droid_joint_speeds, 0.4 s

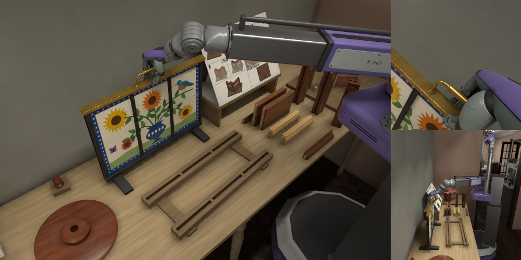R joints -68 96 246 -28 -55 47, 429 780 367, 11 20 -97, 85 49 20, 18, tips 18 29 122, 20 63 123, 4 61 123, -12 58 118, -28 59 108. Torso joints 708. Base. Camera -403 978 904, 68 -30 -68, -40 -92 0

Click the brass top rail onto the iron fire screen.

[0.05, 0.02, 0.030, 0.21, -0.13, -0.11, 0.97, 0.000, 0.000, 0.000, 0.000, 0.000, 0.000, 0.000, 0.000, 0.000, 0.000, 0.000, 0.000, 0.000, 0.000, 0.000, 0.000, 0.000, 0.000, 0.000]
